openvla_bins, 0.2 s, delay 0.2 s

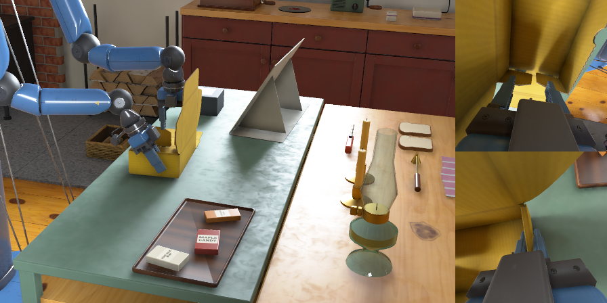R -194 44 1850, 51 83 22, -17 35 -92, 13. L -170 -83 2032, -1 92 40, -99 -7 15, 64. Base. Camera 819, 3 -92 -40

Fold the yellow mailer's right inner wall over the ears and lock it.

128 137 132 128 128 128 26 128 128 128 128 128 128 176 128 128 128
